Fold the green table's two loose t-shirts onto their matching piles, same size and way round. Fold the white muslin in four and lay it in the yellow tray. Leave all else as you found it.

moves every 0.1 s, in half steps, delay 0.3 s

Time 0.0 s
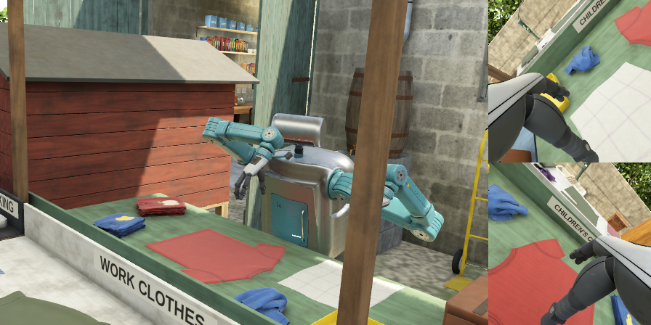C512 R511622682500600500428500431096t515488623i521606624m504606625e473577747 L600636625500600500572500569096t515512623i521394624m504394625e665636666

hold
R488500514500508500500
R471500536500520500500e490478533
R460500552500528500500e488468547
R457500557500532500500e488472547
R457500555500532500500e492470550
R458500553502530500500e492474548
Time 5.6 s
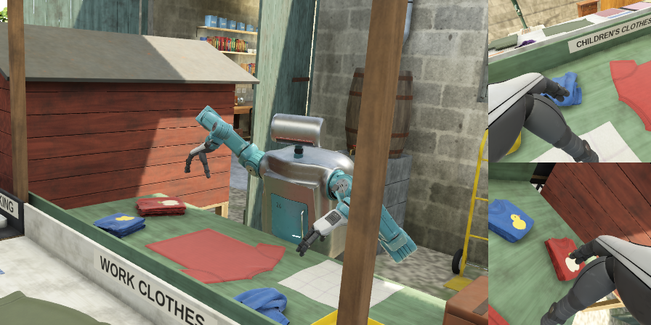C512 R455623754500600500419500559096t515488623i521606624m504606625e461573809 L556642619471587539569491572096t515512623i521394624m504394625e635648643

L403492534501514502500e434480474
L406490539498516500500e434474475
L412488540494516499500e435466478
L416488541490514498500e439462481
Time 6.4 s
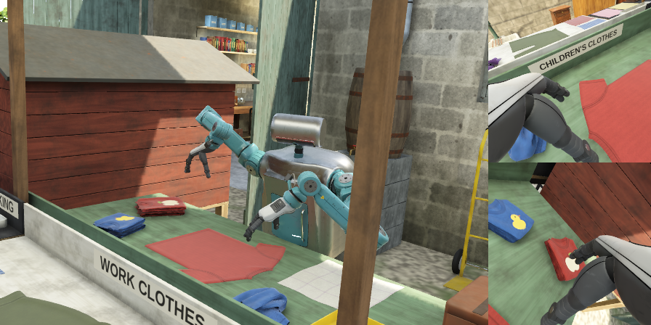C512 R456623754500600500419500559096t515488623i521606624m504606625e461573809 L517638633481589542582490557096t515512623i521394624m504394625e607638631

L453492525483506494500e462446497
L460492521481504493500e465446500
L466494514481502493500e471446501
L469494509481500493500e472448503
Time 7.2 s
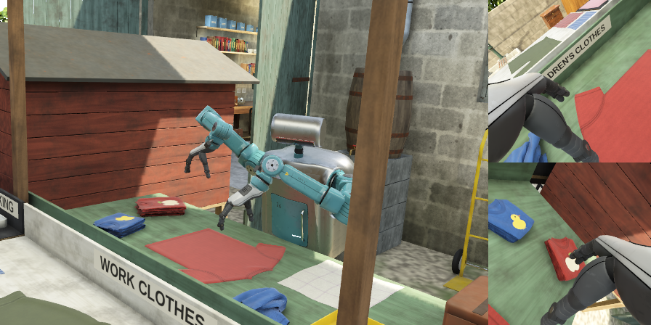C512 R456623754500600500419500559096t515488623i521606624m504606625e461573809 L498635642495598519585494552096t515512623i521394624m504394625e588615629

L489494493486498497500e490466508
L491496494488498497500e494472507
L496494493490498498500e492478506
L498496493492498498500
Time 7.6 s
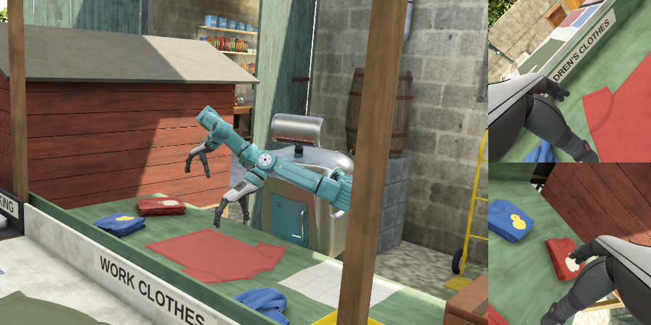C512 R456623754500600500419500559096t515488623i521606624m504606625e461573809 L495634641498600507584497554096t515512623i521394624m504394625e585606631

L499498496494498499500
hold
hold
hold
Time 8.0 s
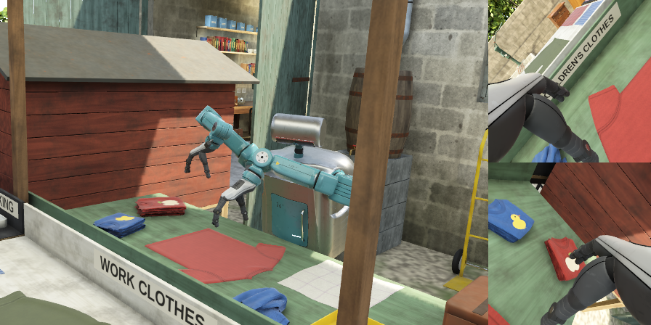C512 R456623754500600500419500559096t515488623i521606624m504606625e461573809 L494633639500600501583500555096t515512623i521394624m504394625e584601632

hold
R502502499498500500500
R505508495495500495500
R511518488493500488500
R517526480489500479500
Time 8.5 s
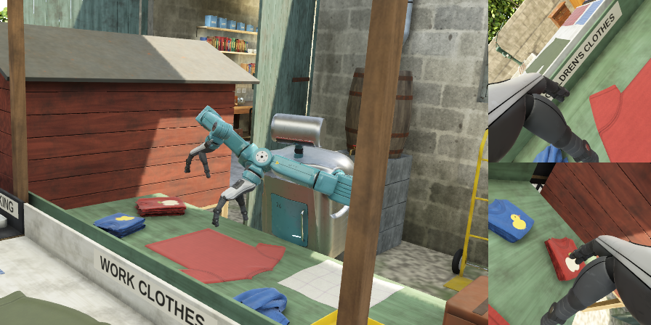C512 R456623754500600500419500559096t515488623i521606624m504606625e461573809 L494633639500600500583500556096t515512623i521394624m504394625e583601632

R528534472484502471500
R537538466480504464500
R545540460476506457500
R553536451471508450500
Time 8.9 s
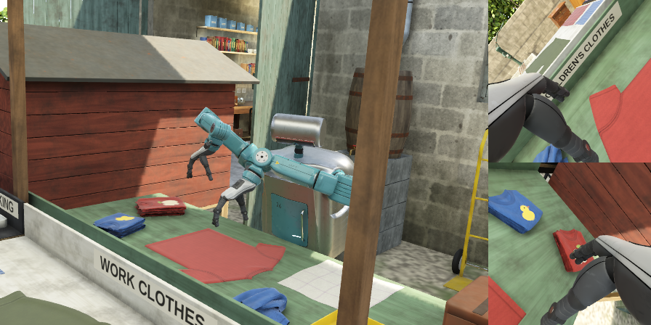C512 R459627750512599493420514559096t515488623i521606624m504606625e459575809 L494633639500600500583500556096t515512623i521394624m504394625e583601632

R559530445467514442500
R562518439464520438500e474556512
R561504435461528431500e476564515
R554486431461536426500e483560520
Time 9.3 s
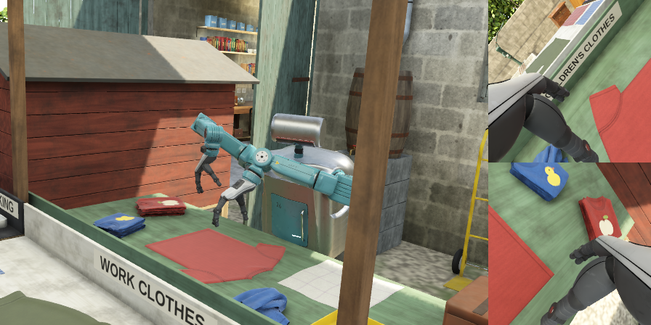C512 R471635740543587473434550557096t515488623i521606624m504606625e455581809 L494633639500600500583500556096t515512623i521394624m504394625e583601632

R537468425460544422500e486564523
R511452422460554418500e491566529 Le501490502
R475440426463564415500e494564533
R438436433468572412500e503564538
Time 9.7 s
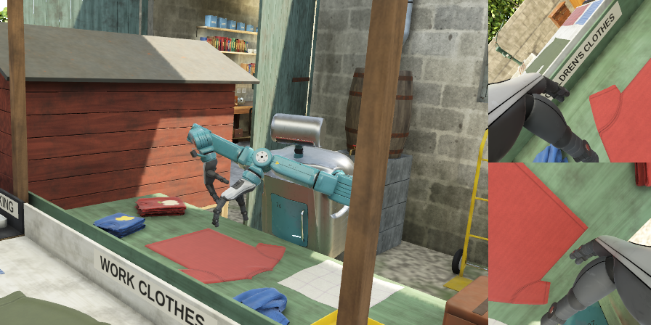C512 R484632724567544441483587546096t515488623i521606624m504606625e451593811 L494633639500600500583500556096t515512623i521394624m504394625e583601632

R401440441472578413500e506560541
R377442449478580414500
R370440451482576413500 L500500500
R379436447487570412500
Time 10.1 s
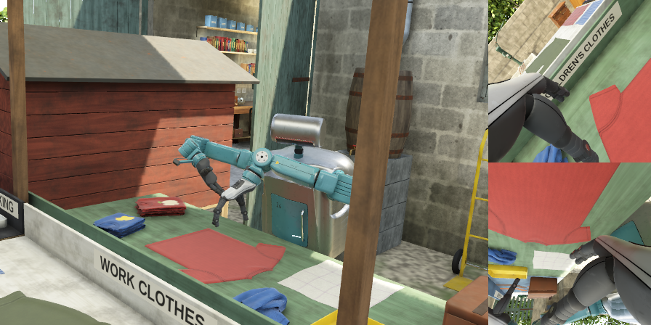C512 R475618707539488408555582513096t515488623i521606624m504606625e449607818 L494633639500600500583500556096t515512623i521394624m504394625e584600633

R393436443490562409500
R407440442490554407500
R416456446492548405500
R425474455495546404500
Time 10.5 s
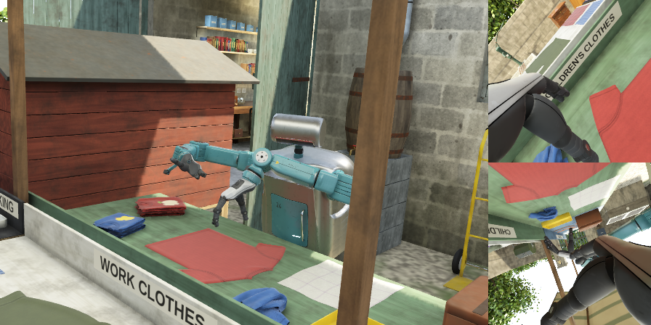C512 R446604696472474408588532464096t515488623i521606624m504606625e450613820 L494633639500600500583500556096t515512623i521394624m504394625e584600633

R435494461497544404500
R448512469499542405500
R463526474502540410500
R478538480505538415500
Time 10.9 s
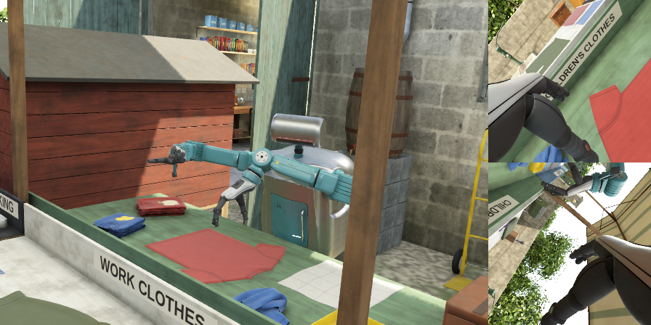C512 R426597686433505426569470434096t515488623i521606624m504606625e446611810 L494633639500600500583500556096t515512623i521394624m504394625e584600633

R489548487508538419500
R497558497510538424500e497500454
R502566509513536429500e498506467
R505572520518536436500e499508471
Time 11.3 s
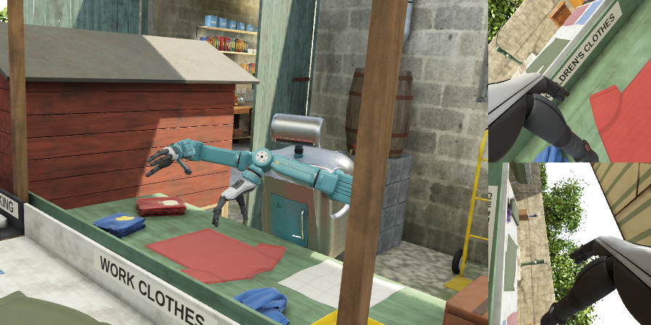C512 R419606682434553448516442420096t515488623i521606624m504606625e445608799 L494633639500600500583500556096t515512623i521394624m504394625e584600633

R507572529520534443500e499508477
R508570535521532449500e499512485
R509568537521528456500e499514489
R512558536520526462500e499514489
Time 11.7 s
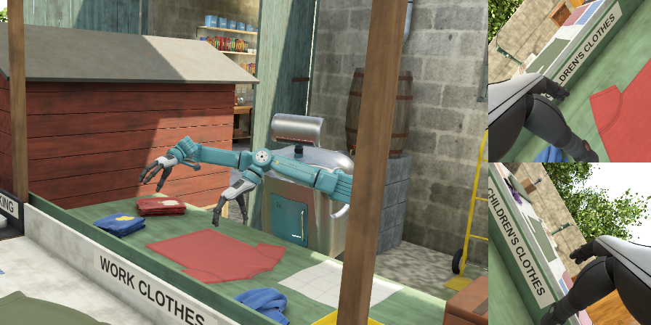C512 R421622686459586471466456417096t515488623i521606624m504606625e444609791 L494633639500600500583500556096t515512623i521394624m504394625e584600633

R514550534518522467500e499512494
R513538530517516473500e500510498
R512530526514512479500e499508494 L500500500
R508520516510510486500
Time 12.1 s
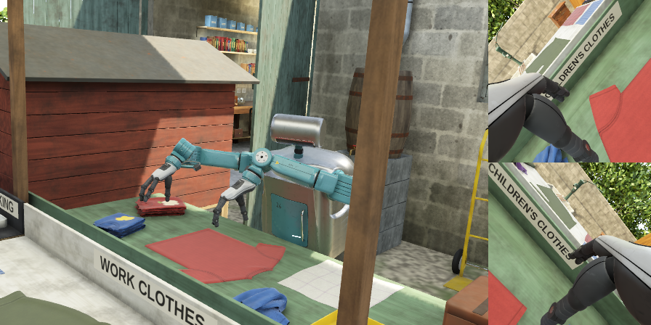C512 R424636694485598490439483423096t515488623i521606624m504606625e444612789 L494633639500600500583500556096t515512623i521394624m504394625e584600633

R504512509506506491500
R503504505
hold
hold
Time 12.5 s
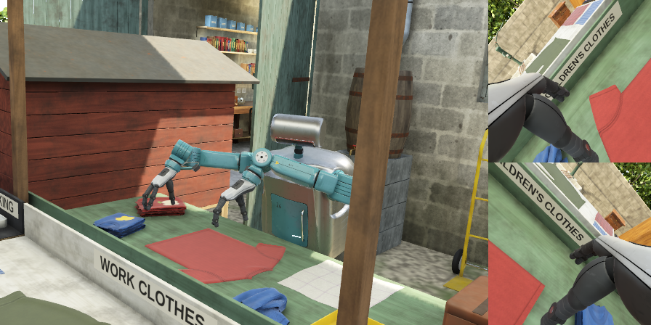C512 R427642699499600499431499428096t515488623i521606624m504606625e444614788 L494633639500600500583500556096t515512623i521394624m504394625e584600633

R497510497t500501501i500499501m500498500 L489514495500498500500t500499500i500501500m500502500
R495520495t500504501i500498501m500499500 L479526493500496500500t500496501i500502501m500501500
R496526493t500513503i500492502m500495500 L475534492500496500500t500487503i500508502m500505500
R496524493t500506501i500493501 L476534490500496500500t500494501i500507501
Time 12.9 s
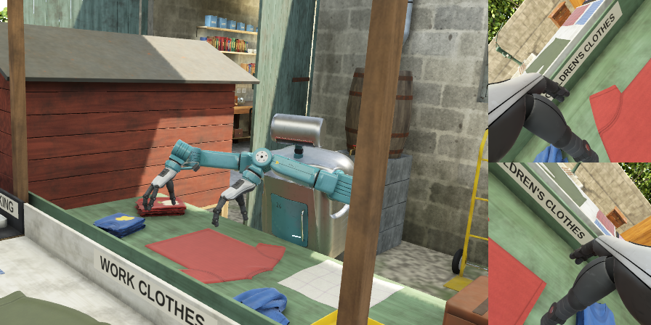C512 R427643700500600500431500428096t515488623i521606624m504606625e444614788 L493633639500600500583500556096t515512623i521394624m504394625e584600633

R497522495m500495500 L478532490500494500500m500505500
R495524495t500501499i500497499m500495500 L476532490500494500500t500499499i500503499m500505500
R495524495t500502499i500497499m500495500 L475532492500496500500t500498499i500503499m500505500
R495524495t500504500i500496500m500495500 L475532492500496500500t500496500i500504500m500505500
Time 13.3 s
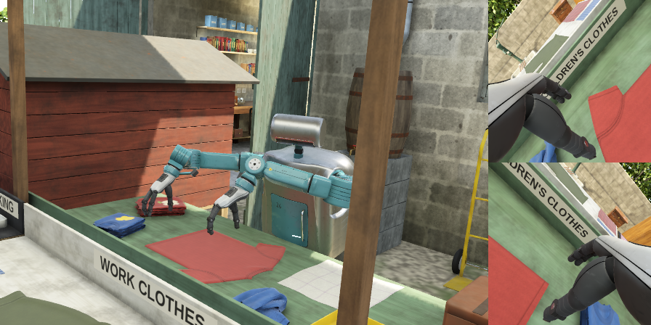C512 R426648698500600500431500428088t515497625i521597626m504602625e444616787 L488640637500600500581500558088t515503625i521402626m504398625e579603633

R495524495t500504500i500496500m500495500 L475532492500496502500t500496500i500504500m500505500
R495524495t500506500i500495500m500495500 L476530490500494502500t500494500i500505500m500505500
R495524495i500496500m500495500 L478532490500494500500i500504500m500505500
R495524495t500505500i500495500m500495500 L476532490498496500500t500495500i500505500m500505500
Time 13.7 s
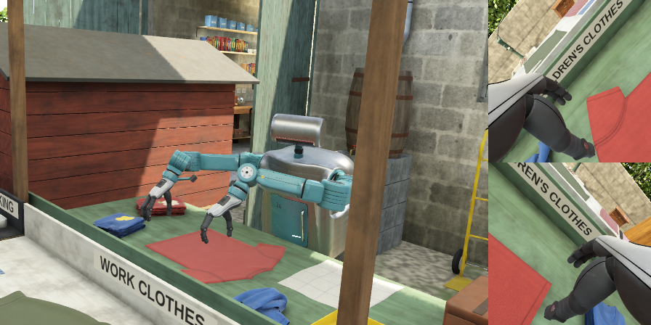C512 R425653697500600500431500428080t515499624i521593625m504596625e444619787 L483647635500600500579499561080t515501624i521406625m504405625e574606634

R495524495t500504500i500496500m500495500 L475532492498496500500t500496500i500504500m500505500
R496522493t500505500i500495500m500495500 L475530492500496500500t500496500m500501500e477508511
R496524493t500505500i500496500m500495500 L475530492500496500500t500487500i500508500m500504500
R495524495t500503500m500499500 L476532490500494502500t500496500i500505500m500505500
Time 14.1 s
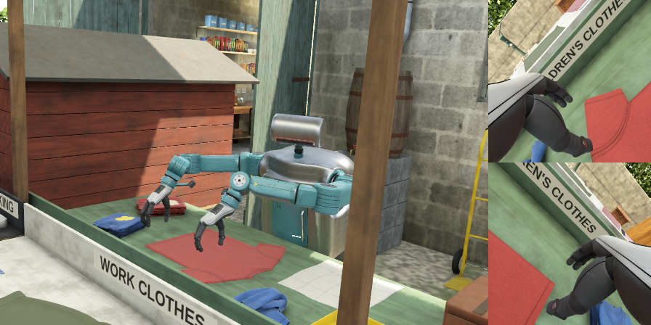C512 R424658696500600500431500428068t515505624i521588625m504589625e444621786 L477654633500600500577500564068t515495624i521412625m504411625e570610636

R495524495t500512500i500492500m500496500 L476534490500494502500t500496500i500505500
R495524495t500504500i500495500m500495500 L475532492500496500500t500497500i500504500m500505500
R495524495t500504500i500495500 L477530492500496500500i500504500m500505500
R495524495t500503500i500495500m500495500 L475530492500496500500i500505500m500505500
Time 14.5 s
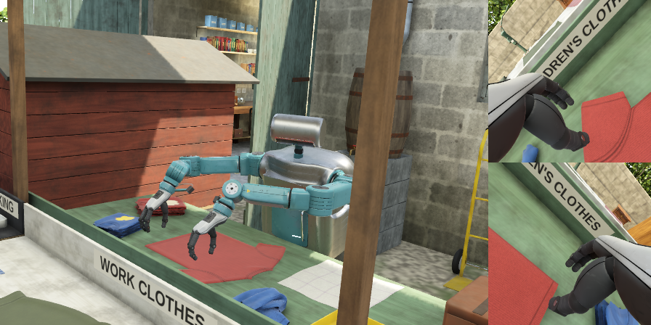C512 R423664695500600500431500428059t515510624i521583625m504585625e444623785 L472661631500600500574500567054t515487624i521419625m504416625e564612638

R497524495m500495500 L476532490500494500500t500496500i500504500m500505500
R495524495t500503500i500495500m500495500 L476534490i500505500m500505500
R496524493t500504500i500496500m500495500 L476532490498496501500t500496500i500505500m500505500
R498522493t500504500m500495500 L479528493498496501500t500496500i500503500m500505500
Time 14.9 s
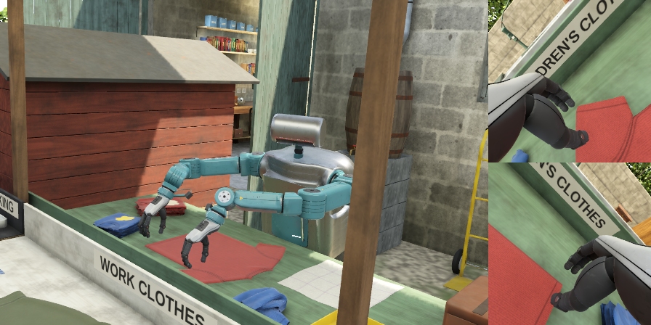C512 R422669693500600500431500428045t515517624i521576625m504579625e444626784 L467667629500600501572499569046t515484624i521424625m504421625e559616642

R499514498i500498500m500499500 L486516497i500502500m500501500
Rt500510498i500493499m500497499e500494500 L496506499500498500500t500490498i500506499m500503499
Rt500501500i500499500m500499500 Lt500499500i500501500m500501500
Ri500502500 L500500500t500495499i500503499m500503499
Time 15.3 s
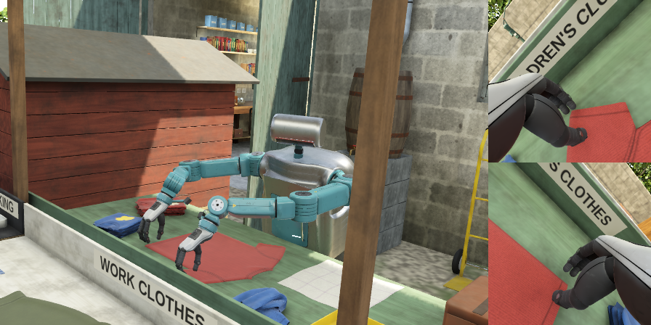C512 R421674692500600500431500428035t515521624i521571625m504573625e445628783 L462674628500600500570500572036t515479624i521429625m504427625e553620646

Lt500503501i500497501m500500501
hold
R500506500 L500504500
R500512500 L500512500t500502500
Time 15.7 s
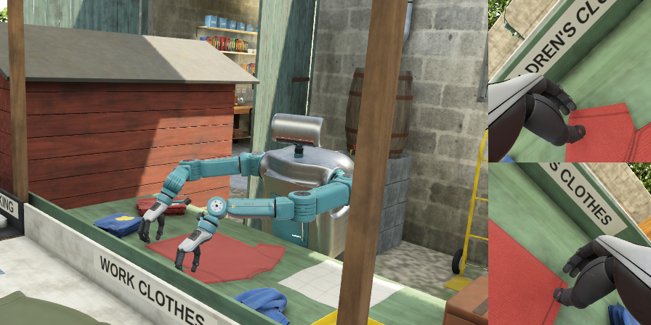C512 R421674692500600500431500428032t515524624i521570625m504572625e445627783 L462674628500600500569500572028t516474624i521432625m504429625e552621647

R498516500 L500516500
R498514500 L500514500
R500514498 L500514500
R500514498 L500516500
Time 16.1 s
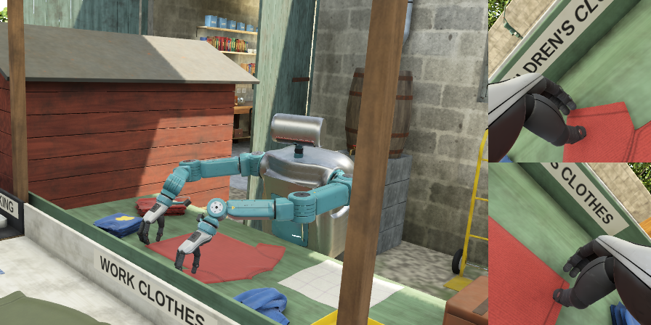C512 R421676692500600500431500428033t515523624i521571625m504572625e445628783 L462676628500600500569500572033t515477624i521429626m504429626e552622647

R500514500 L500516500
R500514500 L500514500
R500510500
Rt500499500
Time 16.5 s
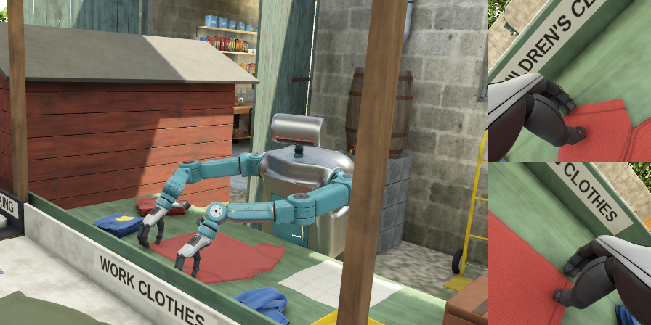C512 R421679692500600500431500428033t515523624i521571625m504572625e445629783 L461679627500600500569500572033t515477624i521429626m504429626e552623648

Lm499500499
hold
Rt500501500i500498500m500498500 Lt500498500i501501500m500502500
R500508502t500503500m500499500 L502510500t500496499i500503499
R501508504t500501500i500499500m500498500 L503510503t501491499i500506499m500503500
R503506505t501502500i500499500 L505510503t501485497i500510498m500504499
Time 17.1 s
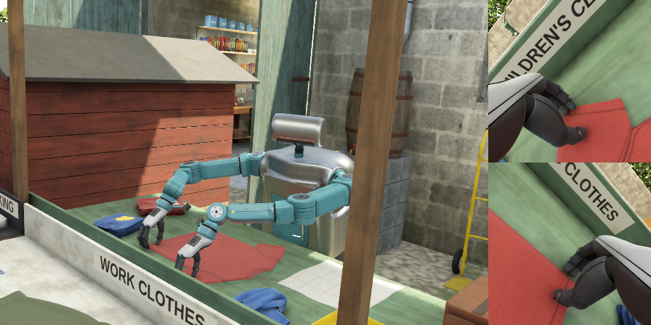C512 R421679692500600500431500428033t515523624i521571625m504571625e445630782 L461679628499600500569501572033t515478624i521430626m504429625e552624648

R503506505t501509498i500494499m500496499 L505508503t502480495i500513497m500506498
R503506505t502518495i500487497m500493498 L505508503t501482495i500512497m500507498
R503506505t502524492i500484495m500491497 L503506503i499508498m500506499
R503504503t502519494i500487496m500492498 L503504503t500496499
